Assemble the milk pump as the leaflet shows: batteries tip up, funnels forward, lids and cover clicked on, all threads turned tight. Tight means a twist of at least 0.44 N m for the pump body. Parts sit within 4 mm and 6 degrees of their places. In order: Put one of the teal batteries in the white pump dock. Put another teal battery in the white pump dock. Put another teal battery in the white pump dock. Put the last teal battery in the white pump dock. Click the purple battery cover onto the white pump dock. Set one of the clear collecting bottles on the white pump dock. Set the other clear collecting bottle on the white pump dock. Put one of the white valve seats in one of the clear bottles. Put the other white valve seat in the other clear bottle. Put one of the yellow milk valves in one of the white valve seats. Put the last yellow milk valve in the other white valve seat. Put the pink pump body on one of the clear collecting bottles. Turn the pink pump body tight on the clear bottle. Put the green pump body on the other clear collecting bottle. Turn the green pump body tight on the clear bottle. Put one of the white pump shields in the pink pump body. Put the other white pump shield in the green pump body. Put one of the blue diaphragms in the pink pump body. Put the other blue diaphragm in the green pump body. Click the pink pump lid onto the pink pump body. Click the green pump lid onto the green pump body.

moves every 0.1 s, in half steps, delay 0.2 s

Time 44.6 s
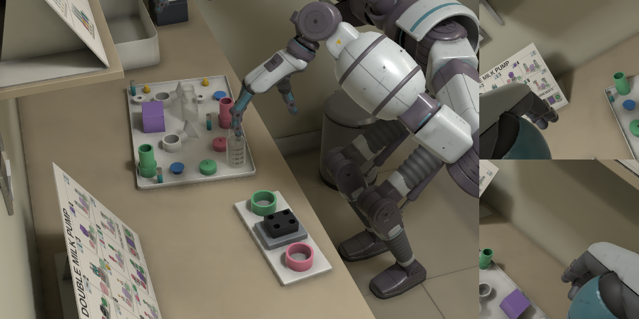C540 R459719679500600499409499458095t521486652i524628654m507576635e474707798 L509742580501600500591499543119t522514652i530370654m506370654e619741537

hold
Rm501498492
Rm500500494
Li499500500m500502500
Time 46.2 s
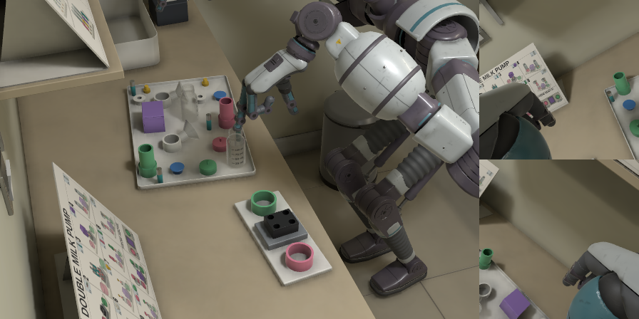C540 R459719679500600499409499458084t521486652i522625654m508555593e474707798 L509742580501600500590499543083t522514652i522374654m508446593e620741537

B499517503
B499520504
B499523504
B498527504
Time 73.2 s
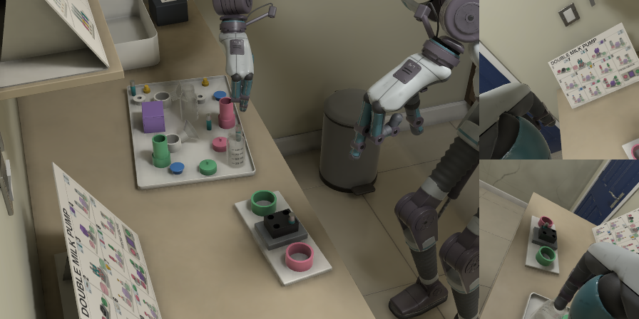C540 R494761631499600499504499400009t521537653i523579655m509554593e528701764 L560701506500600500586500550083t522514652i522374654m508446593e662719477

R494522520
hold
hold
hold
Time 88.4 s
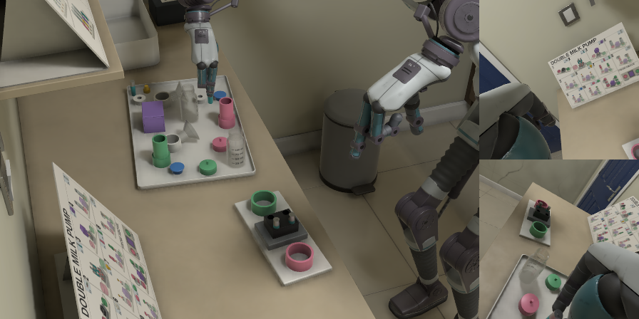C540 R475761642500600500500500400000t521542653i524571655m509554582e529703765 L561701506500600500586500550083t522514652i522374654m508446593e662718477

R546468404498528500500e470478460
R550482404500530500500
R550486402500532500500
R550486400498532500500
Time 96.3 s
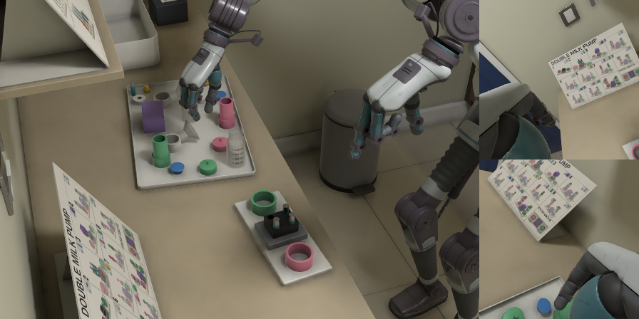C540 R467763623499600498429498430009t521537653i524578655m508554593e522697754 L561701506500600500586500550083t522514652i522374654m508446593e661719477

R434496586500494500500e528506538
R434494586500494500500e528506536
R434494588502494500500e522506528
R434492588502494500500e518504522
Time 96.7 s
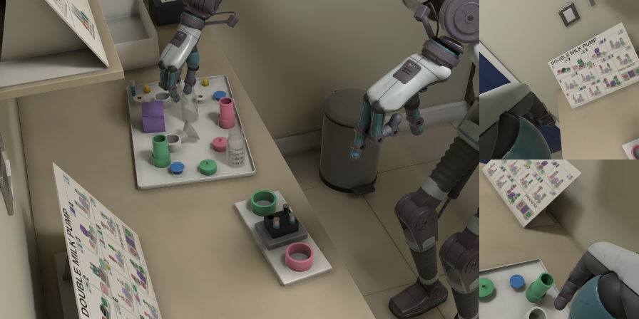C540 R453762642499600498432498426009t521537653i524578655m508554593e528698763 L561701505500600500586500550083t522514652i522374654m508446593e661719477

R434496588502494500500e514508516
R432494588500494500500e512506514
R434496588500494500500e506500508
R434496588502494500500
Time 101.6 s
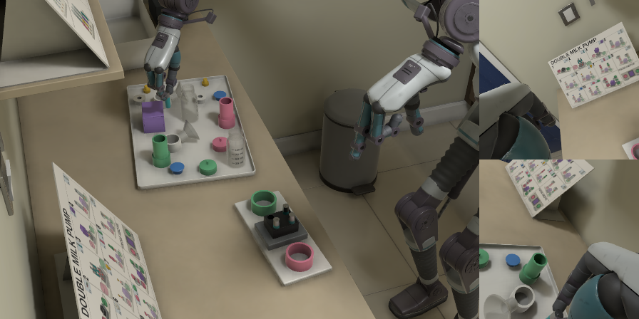C540 R448769643500600500447500415000t521543653i524572654m509555579e524699758 L560701506501600500586499550083t522514652i522374654m508446593e661718477

R562500408e472490456
R560498408498496500500e472490454
R562502410e470492446
R562500410500496500500
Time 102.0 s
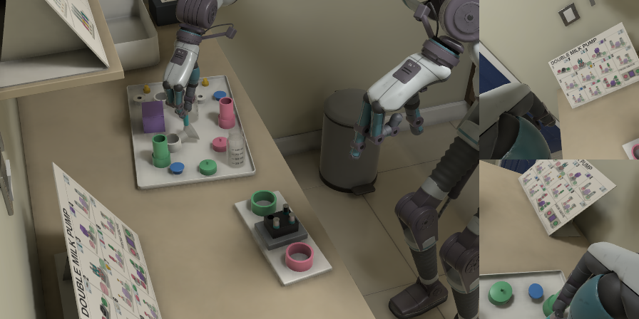C540 R462768622500600500449500414000t521543653i524572654m509555579e518697748 L561701506500600500586500550083t522514652i522374654m508446593e662718477

R560494406
R562502408500496500500e468496430
R560498408e470492426
R560498410498496500500e474490428
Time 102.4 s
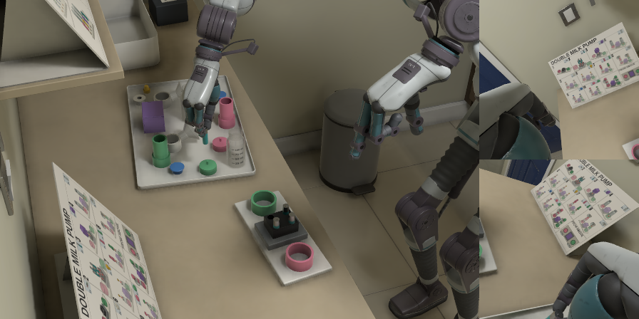C540 R475769602500600500451500413000t521543653i524572654m509555579e511696735 L561701506501600500586499550083t522514652i522374654m508446593e661719477

R562498408e474492418
R562500408500496500500e476492418
R562502410e478500410
R558494406498498500500e482496412
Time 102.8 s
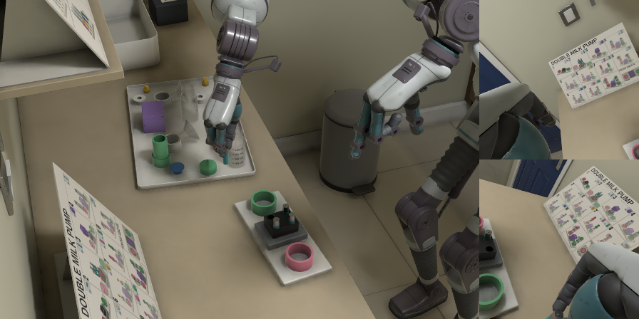C540 R489769582500600500454500411000t521543653i524572654m509555579e505694717 L561701506501600500586499550083t522514652i522374654m508446593e661719477

R562506410500496500500t503513496i502488496m500501500e486500408
R560498410e490496406
R556504416e492504414
R550518430500498500500e496510420
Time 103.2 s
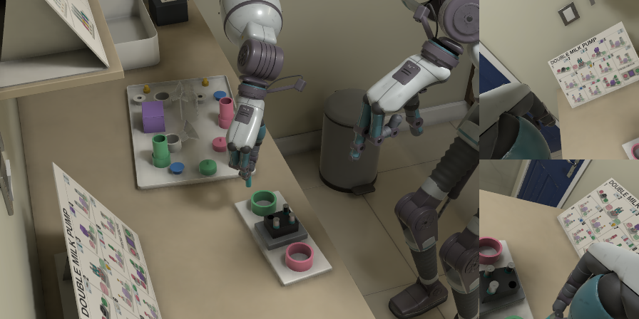C540 R502768562500600500456500410000t521543653i524572654m509556579e502692697 L560701505500600500586500550083t522514652i522374654m508446593e662718477

R530516450
R516526476498498500500
R506524494
hold
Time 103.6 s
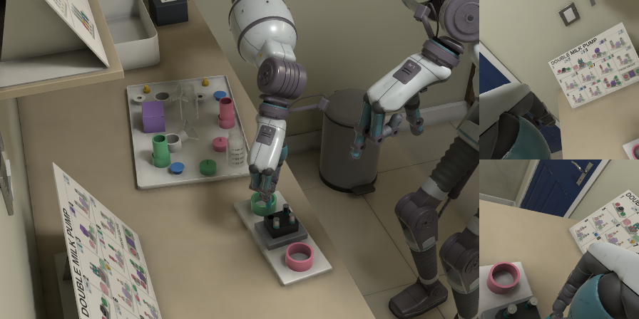C540 R511772549500600501457501410000t522543653i524572655m509556579e501695685 L561701505500600500586499550083t522514652i522374654m508446593e661719477

hold
hold
hold
R500504500498500500500
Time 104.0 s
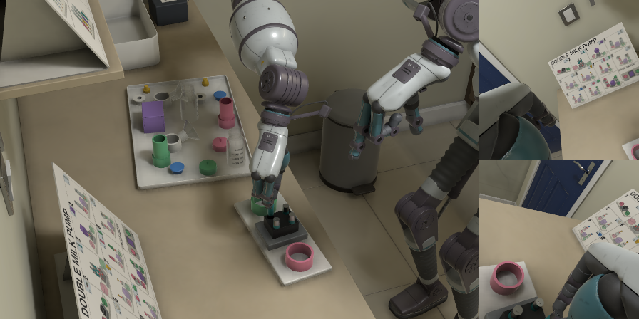C540 R511774548500600500457500410000t522543653i524572655m509556579e501696685 L560701506500600500586500550083t522514652i522374654m508446593e661719477

R500508502496500500500
R500512502
R498510500
R500510500
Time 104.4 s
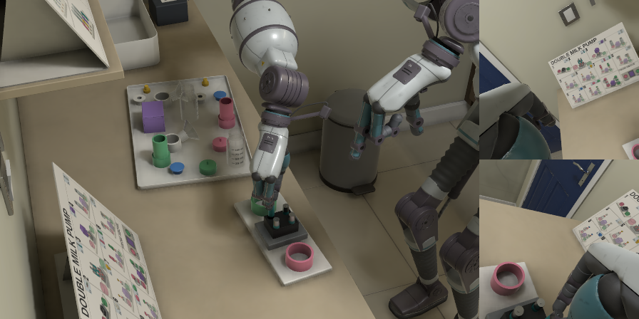C540 R511775548500600498457498410000t522543653i524572655m509556579e501698685 L560701505500600500586500550083t522514652i522374654m508446593e661719477

R500510500
R500510500
R500510500
R500510500
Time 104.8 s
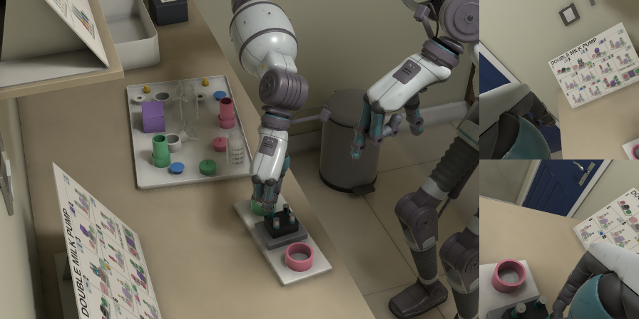C540 R511777548500600498457498410000t522543653i524572655m509556579e501699685 L561701505500600500586500550083t522514652i522374654m508446593e661719477

R500510500
R500510500
R500510500
R500510500
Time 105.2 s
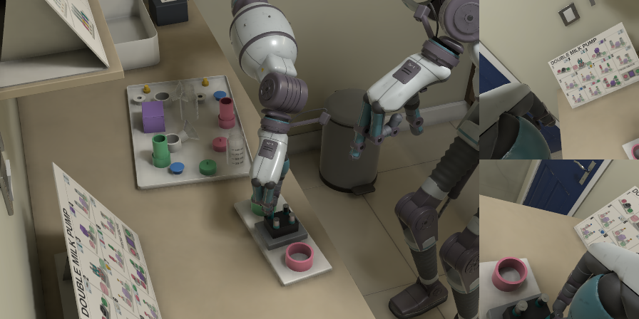C540 R511779548500600498457498410000t522543653i524572655m509556579e501701685 L560701506500600500586500550083t522514652i522374654m508446593e661719477

R500510500
R500510500
R500508500e500498498
R500506500
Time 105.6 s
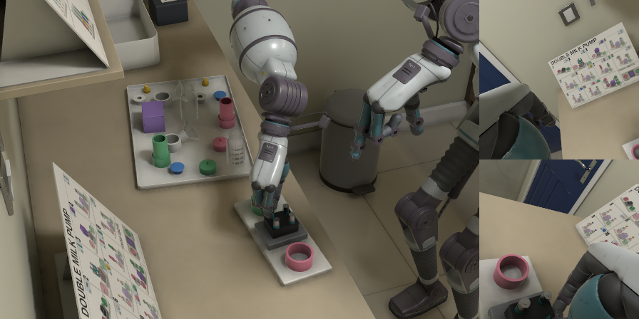C540 R511781548500600498457498410000t522543653i524572655m509556579e501702685 L560701506500600500586500550083t522514652i522374654m508446593e661719477

hold
hold
hold
Rt501506498i501494498
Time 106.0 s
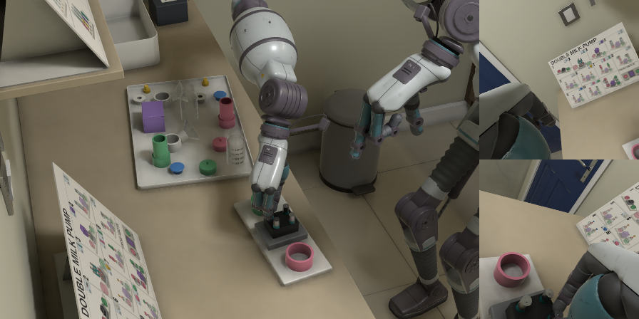C540 R511782548500600498457498410000t522543653i524572655m509556579e501702685 L560701506500600500586500550083t522514652i522374654m508446593e661719477

Rt501500500i500499500
Rt500499500i500501500
hold
Rt500499500i500501500
hold
Rt500496500i499504500
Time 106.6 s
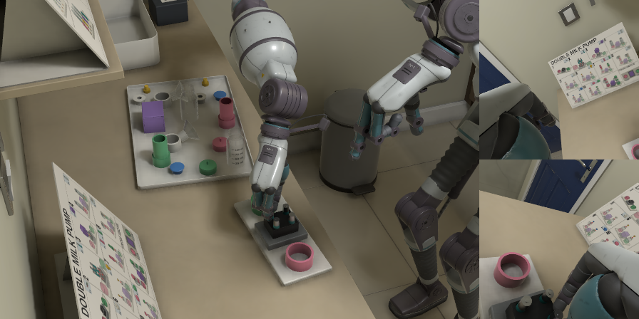C540 R511782548500600498457498410003t522541653i524574655m509556579e501702685 L560701506500600500586500550083t522514652i522374654m508446593e661719477

hold
Rt500498500m500499502
Rm500501505
R500492500i500501500m500500506
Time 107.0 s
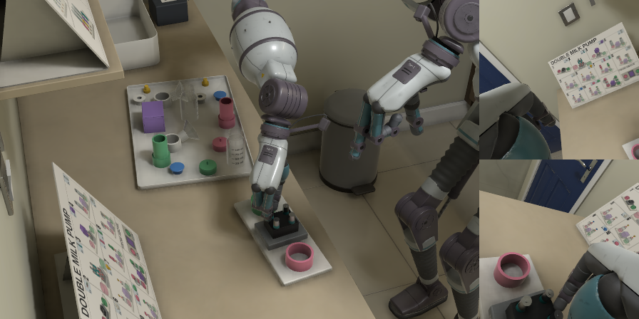C540 R511782548500600498457498410008t521538653i523577655m509556579e501702685 L560701506500600500586500550083t522514652i522374654m508446593e661719477

R500480500t500499500m500497507
R500468500m500498507
R500464500m500499506
R500472500m500501504
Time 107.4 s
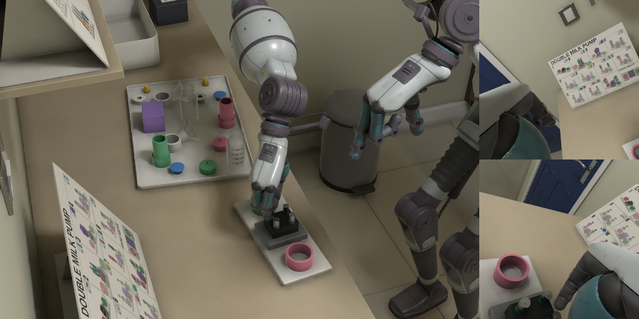C540 R511780548500600498457498410008t521538653i523578655m509554587e501700685 L560701505500600500586499550083t522514652i522374654m508446593e661719477

Rm500500503
R500498500m500500502
hold
hold
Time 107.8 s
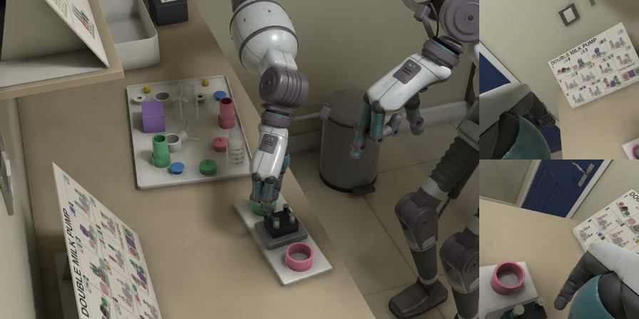C540 R511775548500600498457498410009t521537653i523578655m509554592e501698686 L561701506500600500586500550083t522514652i522374654m508446593e661719477

Rt500499501i500503501m500500501
Rt500488503i500516503m499501512
Rt500470503i502532503m498518542
Rt500458499i505537500m497553557
Rt500461496i508534496m501569546
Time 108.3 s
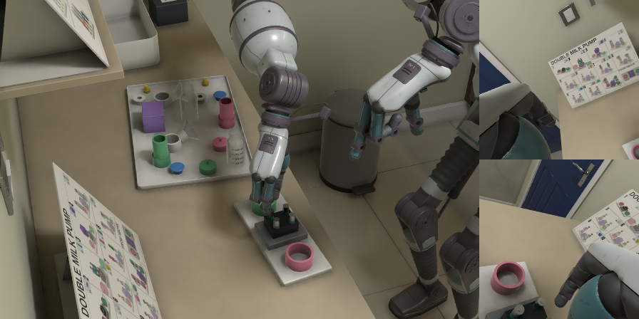C540 R511775548500600498457498410030t521525656i524595658m508555610e501698686 L561701506500600500586500550083t522514652i522374654m508446593e661719477

Ri508521495m502551519
Rm503529502
Rm501513499
hold
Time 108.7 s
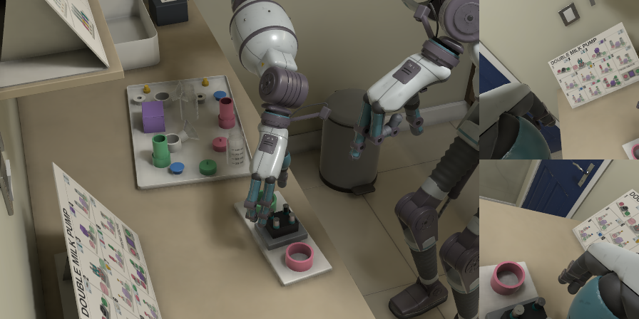C540 R511775548500600498457498410116t521487652i532625655m508622655e501698686 L560701506500600500586500550083t522514652i522374654m508446593e661719477

R498496502t500506501i501501499m500497500
R494480506500502500500t500510501i501498499m500491500e500484510
R486462518500506500500t500512501i501495499m500488500e502470518
R468462546500512500500t500511500i500493499m500488500e502478550
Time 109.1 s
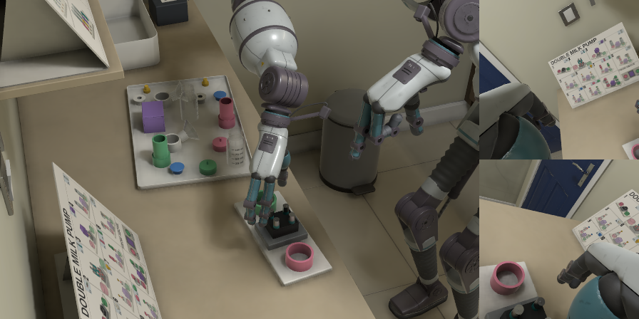C540 R511773549500600498457498410112t521492653i533623656m509625654e501697686 L560701505500600500586499550083t522514652i522374654m508446593e661719477

R450470572500518502500t500511500i500492499m500489500e504486572
R440484586500522500500t500511500i500490500m500489500e506494584
R436486586500524500500t500506500i500490500m500495500e510490580
R436494586502524500500t500505500i500495500m500495500e512494578
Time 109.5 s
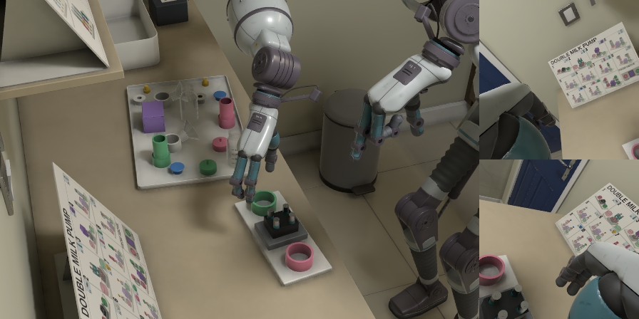C540 R501766562499600498446497416085t521506653i533613654m509610654e502693700 L561701506500600500586500550083t522514652i522374654m508446593e661719477

R438492584502522500500t500501500i501500500m500499500e514498576
R440496586502522500500t500505500i500499500m500497500e516502576
R438492586500524500500t500501500m500499500e518502570
R438492586500524500500t500503500m500498500e520500566
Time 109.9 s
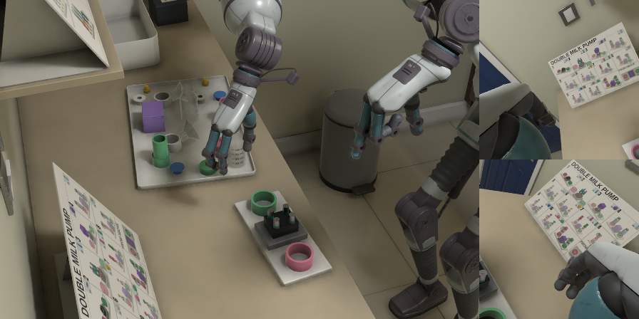C540 R488765581499600498432498426077t522510653i534608655m509606654e505693717 L561701505500600500586499550083t522514652i522374654m508446593e662719477

R438498588502522500500t500499500i500498500m501500500e522504566
R436490584502522502500e522502560
R438496586502524502500e522504556
R438496586502524500500e524504558
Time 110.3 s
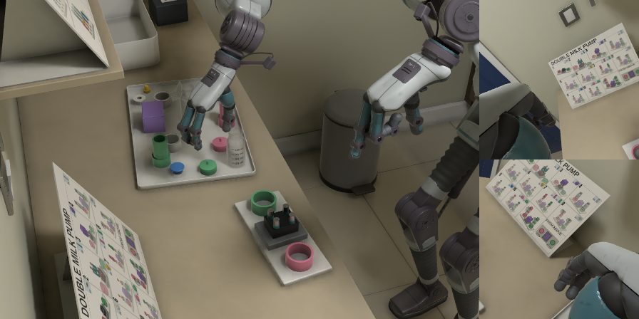C540 R474763600499600498421498439074t522511653i534606655m509605654e510693732 L560701506500600500586500550083t522514652i522374654m508446593e662718477

R436490584500524500500e524498550
R438494586500524502500m499500500
R440496586502522502500
R438494586502522500500
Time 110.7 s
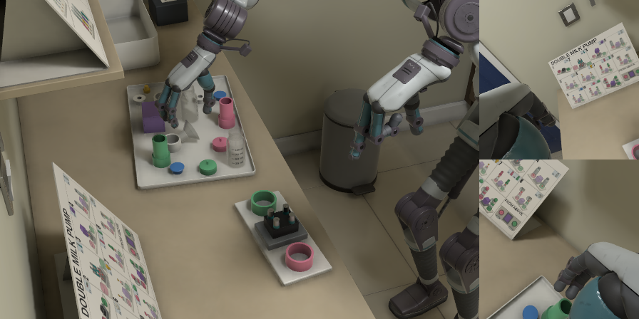C540 R460762619498600498411497455074t521511653i534606655m509605654e515694744 L560701506500600500586500550083t522514652i522374654m508446593e662718477

R436494584500524500500e522500538
R438496586500524502500e522500536
R438496586502522502500e520502532
R440498582502522502500e516504524
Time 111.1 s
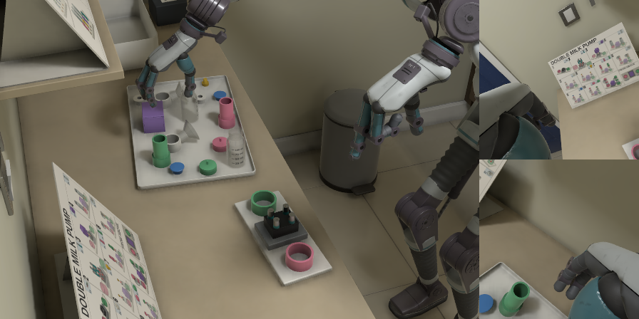C540 R446761638498600498404497471074t521511653i534606655m509606654e520695753 L560701505500600500586500550083t522514652i522374654m508446593e661719477

R446502574500520502500e514504520
R460516554500514500500
R476526534502510500500
R490520514
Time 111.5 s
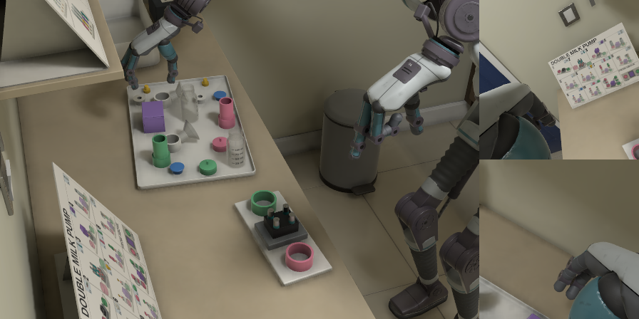C540 R435762654498600499401497485074t521511653i534606655m509606654e524697757 L561701506500600500586500550083t522514652i522374654m508446593e662718477

hold
hold
hold
R500500500
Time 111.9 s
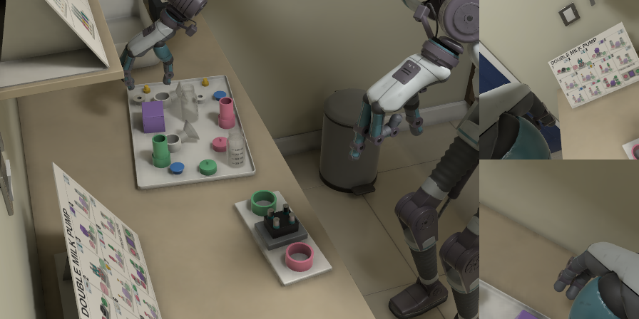C540 R433764655497600500401497487074t522511653i534606655m509606654e524697757 L560701505500600500586499550083t522514652i522374654m508446593e662719477

hold
R500512500
R502530498
R502550498
R502564500
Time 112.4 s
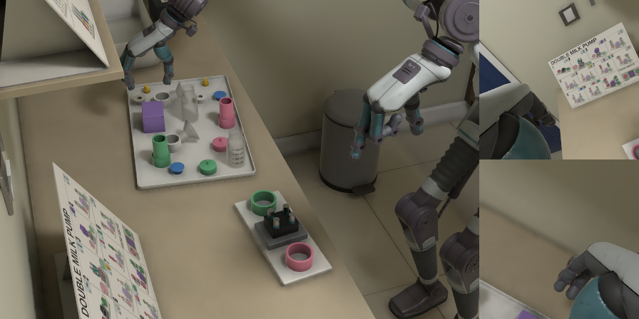C540 R434766655497600500401497487074t521511653i534606655m509606654e523698757 L561701506500600500586500550083t522514652i522374654m508446593e662719477

R502574500e496516496
R502578500e494516492
R500564500e494516492
R500540498e496510494
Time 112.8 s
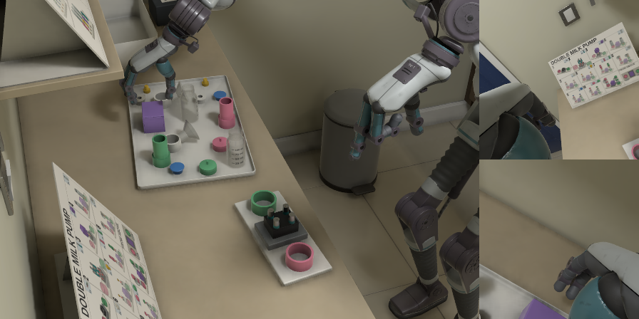C540 R434781655497600500401497487074t522511653i534606655m509606654e522702755 L560701506501600500586499550083t522514652i522374654m508446593e661719477

R502522500e496506494
hold
hold
hold
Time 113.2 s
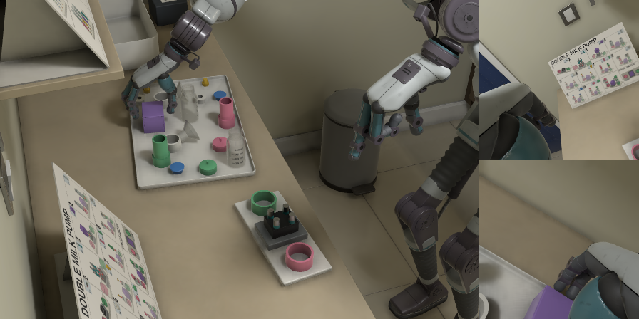C540 R434789655497600500401497487074t521511653i534605655m509606654e521704754 L560701506500600500586500550083t522514652i522374654m508446593e661719477

hold
Rt500504500i500496500m500497500
Rt500507500i500493500m500493500
R500500500t500510500i500490500m500490500
Rt500511500i500489500m500489500
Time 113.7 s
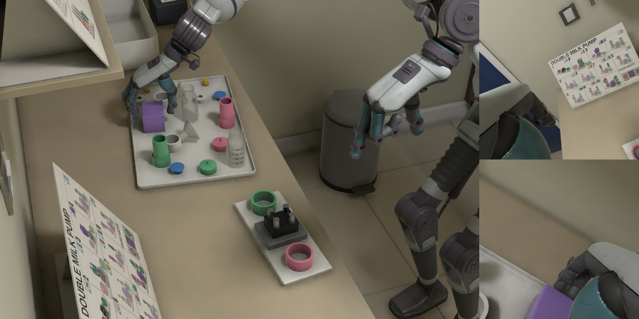C540 R434789655497600500401497487071t522513653i534603655m509604654e521704754 L560701506500600500586500550083t522514652i522374654m508446593e661719477

Rt500499500i500499500m500498500
R500500500500502500500t500508499i500497499m500497499
Rt501522496i499491498m500492497
Rt503534492i498484497m500485496
